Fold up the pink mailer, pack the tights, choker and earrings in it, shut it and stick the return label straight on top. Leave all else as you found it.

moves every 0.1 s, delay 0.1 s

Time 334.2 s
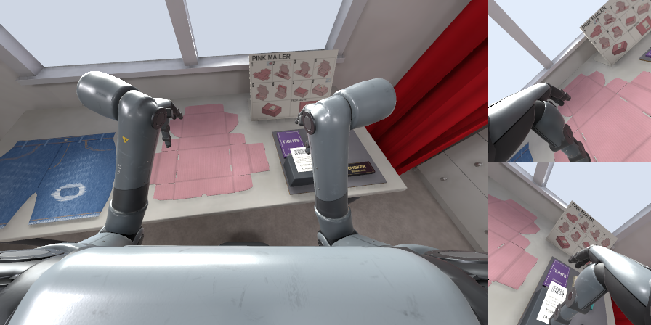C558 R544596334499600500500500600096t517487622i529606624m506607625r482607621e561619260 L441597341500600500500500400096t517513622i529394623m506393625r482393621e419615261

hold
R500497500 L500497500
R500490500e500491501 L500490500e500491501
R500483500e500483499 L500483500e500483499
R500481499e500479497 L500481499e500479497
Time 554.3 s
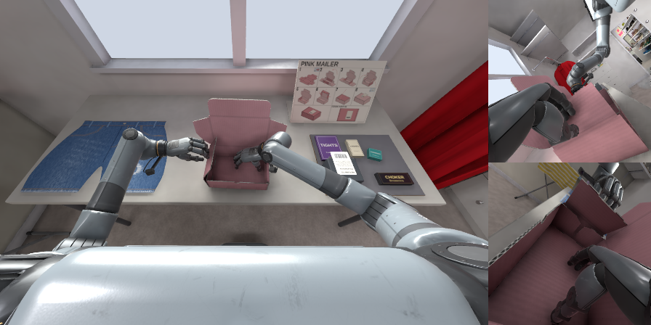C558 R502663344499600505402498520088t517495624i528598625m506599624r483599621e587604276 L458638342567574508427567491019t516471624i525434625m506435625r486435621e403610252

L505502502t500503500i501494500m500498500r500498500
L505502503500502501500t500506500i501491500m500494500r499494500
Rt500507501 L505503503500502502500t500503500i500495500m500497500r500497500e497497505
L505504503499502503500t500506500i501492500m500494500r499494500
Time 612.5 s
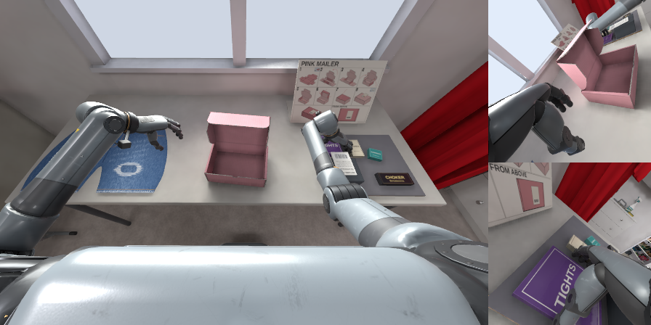C558 R604665373500600500600500499096t516471614i531622614m506622615r480622611e565606284 L428621349506600506428508431064t517493624i527413625m506413625r484413621e382589246

hold
hold
R500496499t501501501i500496502m500499501
R500492499t500508503i499491506m500494505r501494505
Rt500513506i498486509m500488508r501489508
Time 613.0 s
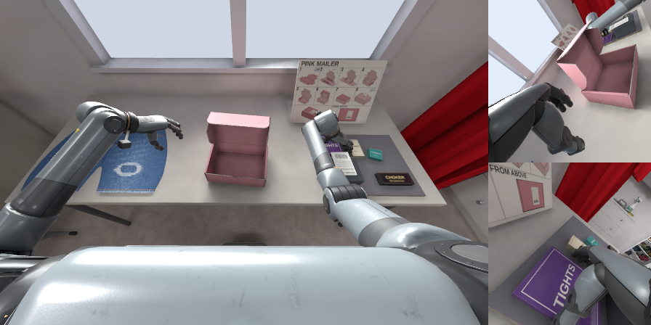C558 R604663373500600500600500499096t517472615i531619615m506622615r480622611e565607284 L428621349506600506428508431064t517493624i527413625m506413625r484413621e382589246

R500498500t500511505i499487508m500488508r501488508
Rt500502502i499492504m500487505r501487505
Rt500490494m500494502r501494503
Ri500499500m500495501r500496501
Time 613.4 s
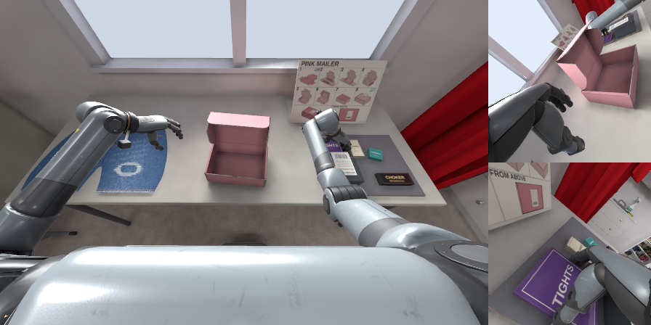C558 R604662373501600500600499499096t517480619i529607623m506608624r482606620e565607283 L428621349506600506428508431064t517493624i527413625m506413625r484413621e382589246

R500501500r500497500
hold
Ri500499500m500499500r500498500
Rt500504502i500497501m500497500r500496500
Rt500504503i500497501m500497501
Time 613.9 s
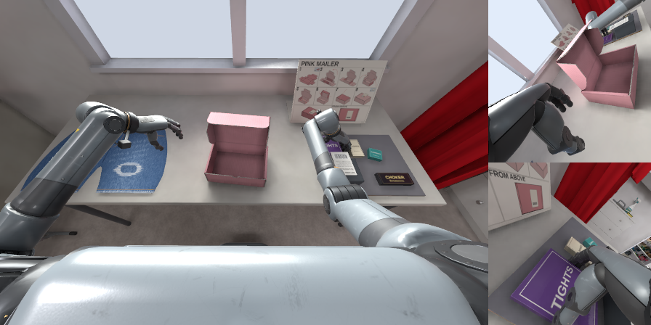C558 R604662373501600500600499499096t517470613i529604624m506607624r482603621e565607284 L428621349506600506428508431064t517493624i527413625m506413625r484413621e382589246

Rt500504503i500498501
Rt500503502i500498501m500497501r500498500
Rt500503502i500498501m500496501r500498500
Rt500504502i500496501m500494500r500498500
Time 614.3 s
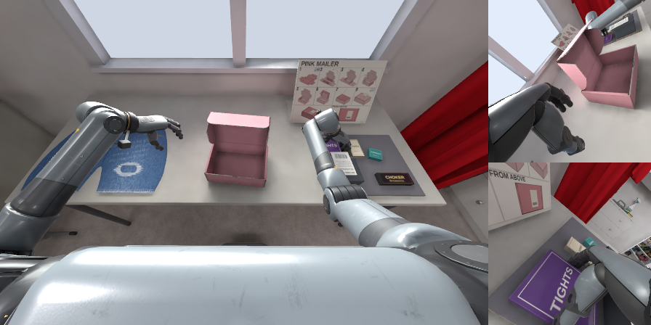C558 R604662373501600500600499499096t517474616i529601625m506606624r483599621e565607284 L428621349506600506428508431064t517493624i527413625m506413625r484413621e382589246

Rt500505502
Rr500498501
Rm500498500
R500501500t500503502i500499500m500499501
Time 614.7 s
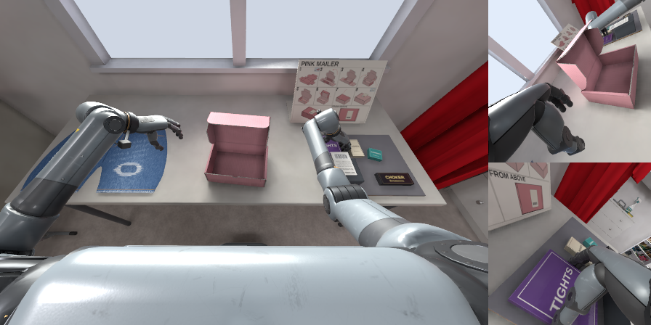C558 R604662373500600500600500499096t517475616i528599626m506602624r483599621e565607284 L428621349506600506428508431064t517493624i527413625m506413625r484413621e382589246

Rr500499500
hold
hold
R500491500
R500479500
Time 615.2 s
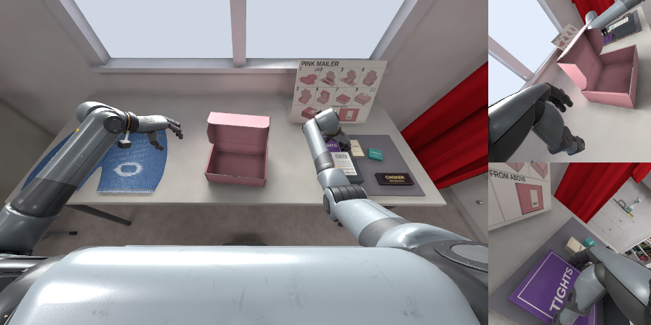C558 R604662373500600500600500499096t517475617i528600625m506602625r483599621e565607284 L428621349506600506428508431064t517493624i527413625m506413625r484413621e382589246

R500464500t500503501m500499500r500503500
R499454499500499499500t500503501i500498501m500499500r500502500
R495451497500497499500t500495497i500502499r500502500
R491456493500494500500t500500499i500500499m500497499r500498500
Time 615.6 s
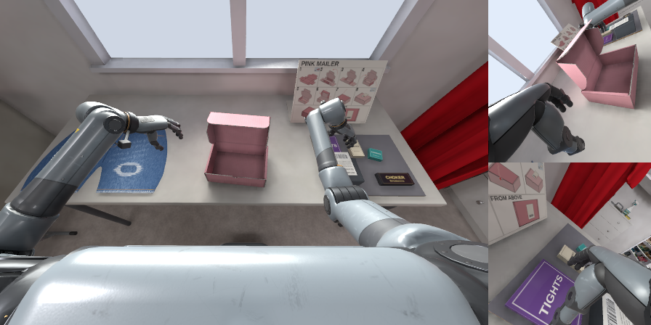C558 R604648373501600500600499500096t517479618i528598626m506601625r483600621e566607283 L428621349506600506428508431064t517493624i527413625m506413625r484413621e382589246

R486469489500491500500t500505502i500499499
R483485487499490500500i500501499m500496500r500496500
R482494487499489500500t500504502i500503498
R482498487500489500500i500501498m500495501r500495500
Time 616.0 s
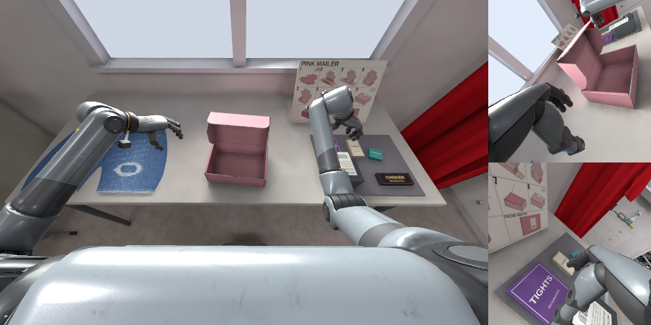C558 R598634368501600500599499512096t517481619i528594627m506598624r483598621e565611278 L428621349506600506428508431064t517493624i527413625m506413625r484413621e382589246

R483500487500490500500t500495499i500504499m500499500r500497500e506510480
R483500487499489500500t500493497i501504499m500499500e512508480
R482500486499489500500i500502499m500496500r500496500e508507480
R482500486500489501500t500502500i499494499r500495500
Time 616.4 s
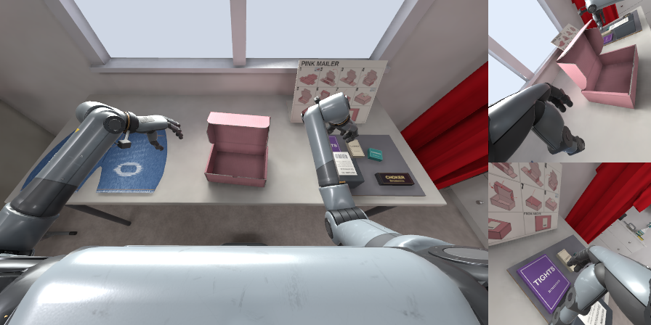C558 R591633362501600500596499529096t517479619i528598626m506595625r483594621e567615269 L428621349506600506428508431064t517493624i527413625m506413625r484413621e382589246

R482500487500489501500t500509504i499492499m500495500r500495500
R482500487499489500500t500510505i499492499m500495500r500495500
R482500487499489500500t500509504i500497500m500495500r500495500
R482500486500489500500t500511503i500496500m500495500r500495500
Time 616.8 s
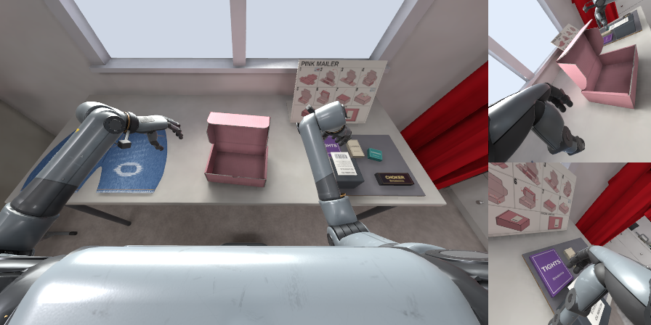C558 R583633356501600500590499544089t517483620i527590625m506589625r484588621e567618261 L428622349506600506428508431064t517493624i527413625m506413625r484413621e382589246

R483500486500490500500t500512502i500495500m500495500r500496500
R483500486500490500500i499494500m500495500r500495500
R482500487500489500500t500510500m500495500
R482500487499489501500t500512500i500495500m500495500r500495500
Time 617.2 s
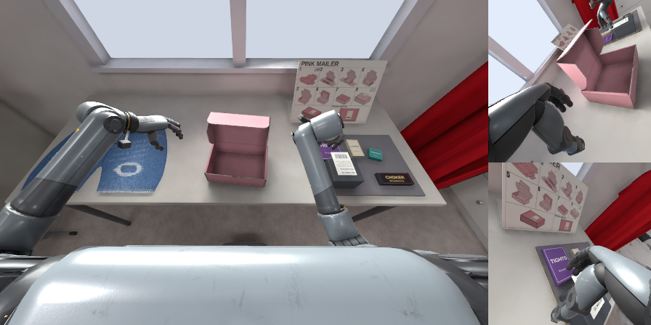C558 R575633350501600501581499558070t517497624i527584625m506583625r484582621e567620253 L428622349506600506428508431064t517493624i527413625m506413625r484413621e382589246

R483500487499489501500t500512500i500496500m500495500r500496500
R483500486500489500500t500512500i500495500m500494500r500495500
R483500486500489500500t500512500i500495500r500496500e505501484
R482499487500489500500t500512500i499495500m500495500r500495500e506500485
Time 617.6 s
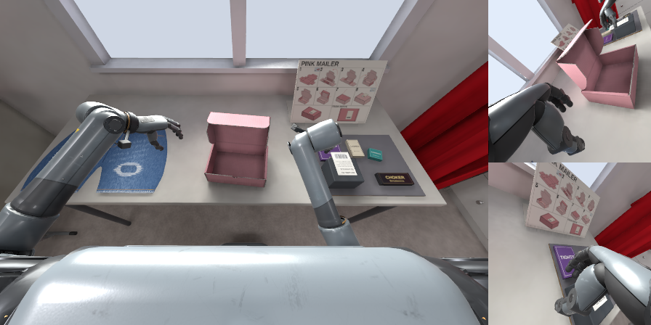C558 R567633344501600501570499571050t517511624i526579625m506576625r485577621e567621245 L428622349506600506428508431064t517493624i527413625m506413625r484413621e382589246

R482499487500489500500t500504500i499494500r500496500
R482500486499490500500t500504500i499494500m500495500r500495500
R482500486499490500500t500504500i499494500
R482500487500489501500i499494500m500495500r500495500
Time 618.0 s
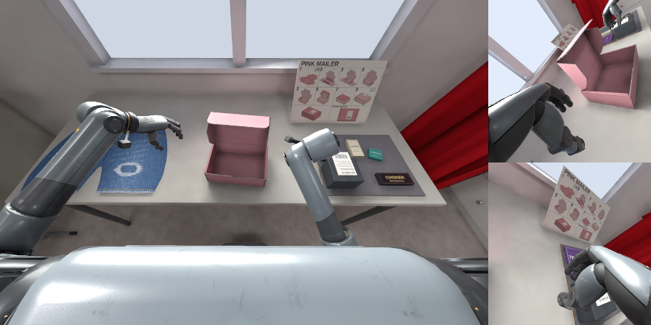C558 R559633338501600500558499582035t517520624i526571625m506571625r485571621e569621238 L428622349506600506428508431064t517493624i527413625m506413625r484413621e382589246

R483500486500489501500t500505500
R483500486500489500500t500505500i500495500m500495500r500495500
R482500487500489500500t500505500r500496500
R482500487499489500500t500505500i500495500m500495500r500495500
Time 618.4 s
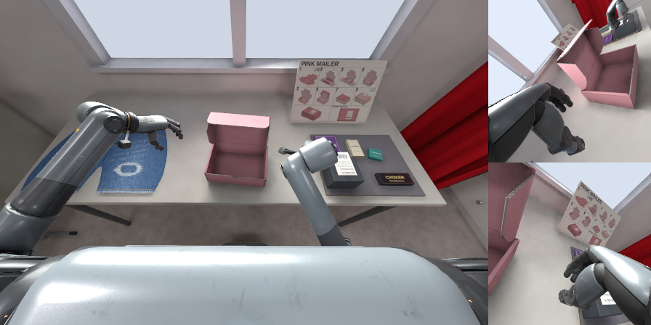C558 R551633332501600501543499590023t517526624i525565625m506565625r486566621e570621232 L428622349506600506428508431064t517493624i527413625m506413625r484413621e382589246

R481500487499489500500t500505500r500496500
R481500487500489500500t500505500i499495500m500494500r500495500
R478500487500489501500t499505500
R472501488500489501500t499505500i499494500m500494500r500495500e503499497
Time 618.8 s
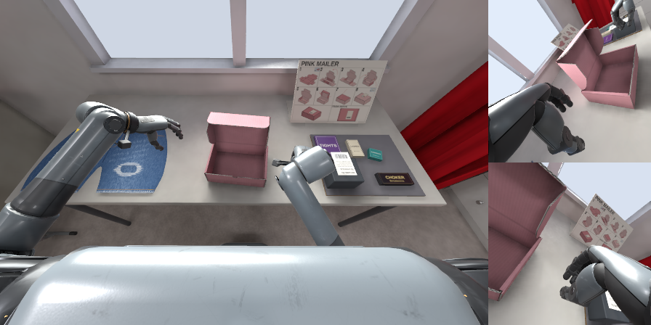C558 R543633326501600501527499596012t517531624i525560625m506560625r486560621e572620227 L428622349506600506428508431064t517493624i527413625m506413625r484413621e382589246

R462502493500491500500t500505500i499493500m500494500r500495500e497502506
R452503498500492500500t500506499m500495499r500494500
R445505504t500506500i500496499
R442506509t500502500e477506535
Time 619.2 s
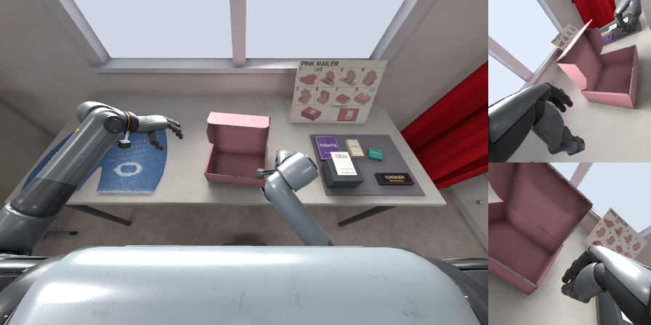C558 R527633323501600501513499599000t517538624i524553626m506553625r487554621e570621229 L428621349506600506428508431064t517493624i527413625m506413625r484413621e382589246

R442505512t501504498i500496498m500498499e489502549
R445506515t501509497i499493498m500497499e492497555
R454507522499500501500t501509497m500497499e493492556
R464508530t501502499i500497499m500499500e496487556
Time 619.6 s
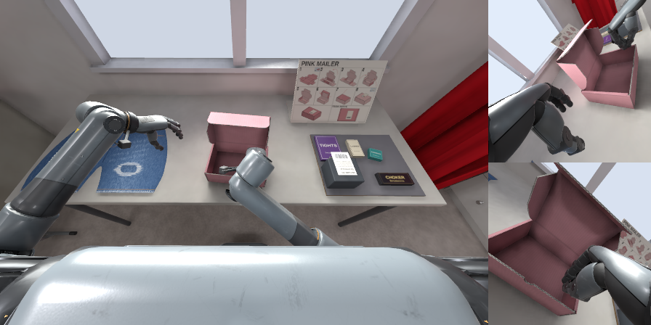C558 R501636328501600501512499599000t517541623i524551625m506551624r487552621e563622249 L428621349506600506428508431064t517493624i527413625m506413625r484413621e382589246

R476510535e499484549
R485513536i500499499e502484540
R493522524t501505499e503490521
R498530511t501505499e504498503
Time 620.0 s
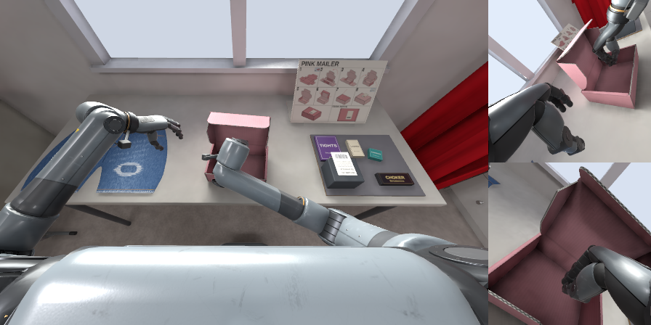C558 R489640341501600500512500599000t516538623i524549624m506550624r487552621e561615270 L428622349506600506428508431064t517493624i527413625m506413625r484413621e382589246

R501534502e504502494
R501535500t501504499i500501500e503503493
R501531500
R501524500
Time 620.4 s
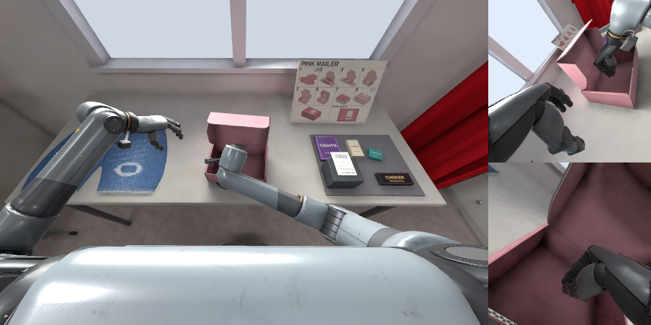C558 R488655344501600500512500599000t516538624i524549624m506550624r487552621e562615271 L428622349506600506428508431064t517493624i527413625m506413625r484413621e382589246

R500513499
R500504499t500503499i500502500
Ri500502500
Ri500502500
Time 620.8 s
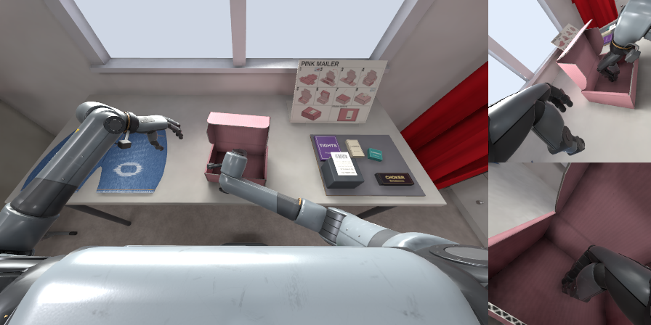C558 R488661344501600500512500599000t516538624i524549624m506550624r487552621e562616269 L428622349506600506428508431064t517493624i527413625m506413625r484413621e382589246

Ri500502500
Ri500502500
R500499500i500502500
R499498500i500502500
Ri500502500
Ri500502500
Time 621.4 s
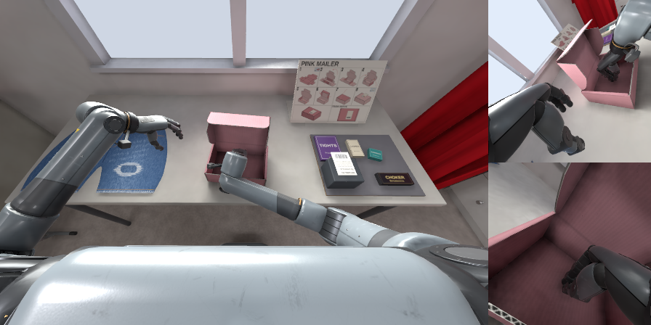C558 R488661344501600500512500599000t516538624i524549624m506550624r487552621e562616269 L428622349506600506428508431064t517493624i527413625m506413625r484413621e382589246

Ri500502500
Ri500502500
Rt500497500i501508502m500506502r500505501
Rt499474502i503533504m500528504r498528504
R500499500t498451498i505558498m500552500r495553499
Rt501448494i506557494m500556494r495551495
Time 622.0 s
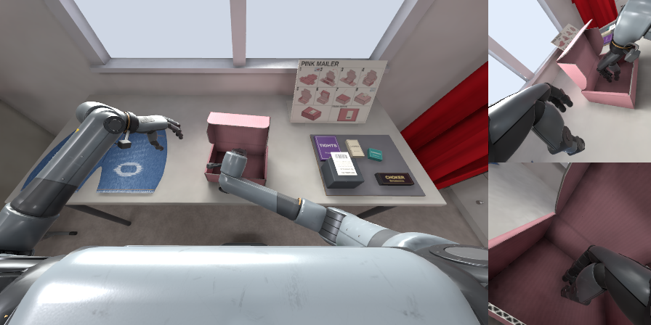C558 R488661344501600500512500599026t515524625i525566628m506568628r486569625e562616269 L428622349506600506428508431064t517493624i527413625m506413625r484413621e382589246

Ri504535492
Rt502483493i502516494m500517494
Ri501511494r499507497
hold
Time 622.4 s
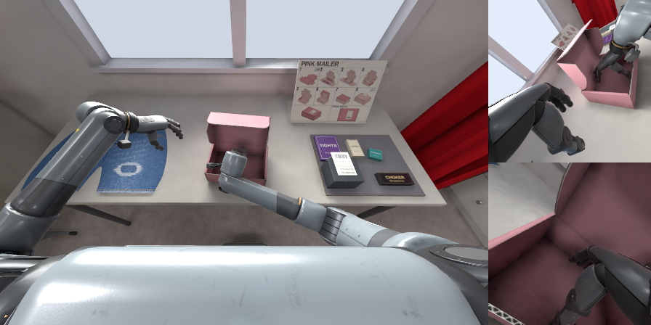C558 R488661344501600500512500599096t516480618i529609622m506615621r482611618e562616269 L428622349506600506428508431064t517493624i527413625m506413625r484413621e382589246

Rt501499500i501507496
R501496500r500501499
R501488500
R500474500
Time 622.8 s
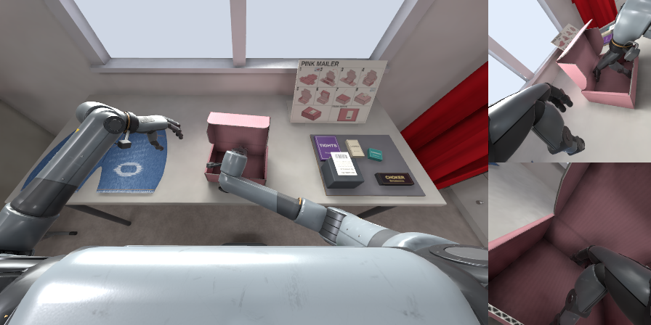C558 R488659344501600500512500599096t517478617i530614620m506615620r481615616e562616269 L428622349506600506428508431064t517493624i527413625m506413625r484413621e382589246

R500456500
R500454498t500503502i500497501m500497502r500497502e500496509
R502468495
R503484493t500503501i500496501m500495502r500496503
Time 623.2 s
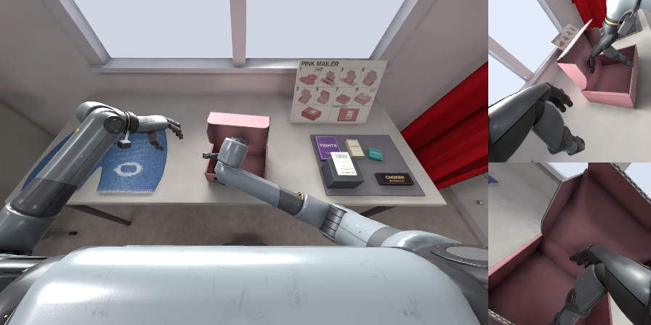C558 R489642344500600501512499599096t517480618i530610622m506614621r481614617e562614272 L428622349506600506428508431064t517493624i527413625m506413625r484413621e382589246

R503492493m500496502r500496502
R503495493t500506503i500499501m500495503r501494503
R504497492t500504503m500496502
R503498492t500505502i500499500m500495501r500495501
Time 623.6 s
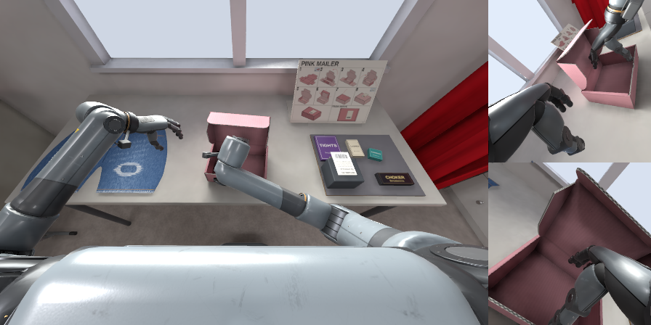C558 R490639341500600500512500599096t517484620i529605624m506609624r482608621e563615271 L428621349506600506428508431064t517493624i527413625m506413625r484413621e382589246

R503498492t500502501i500501500m500499500
R503498492t499508502i500496501m500497500r500495500
R503498493t499506502i500497501m500495500
R504498493t500507502i499494501r500495500
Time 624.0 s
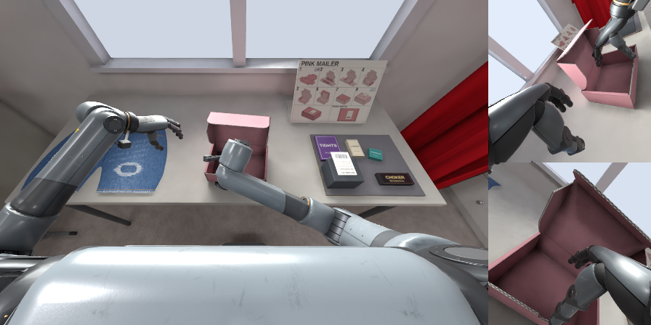C558 R491638337500600500512500599096t517490623i529603624m506605624r482602621e565616269 L428621349506600506428508431064t517493624i527413625m506413625r484413621e382589246

R504498493m500495500
R504498492t500503501m500499501r500495500
R505498492t500500499m500498500r500499500
R506498492t500503500i500496500m500495500r500495500
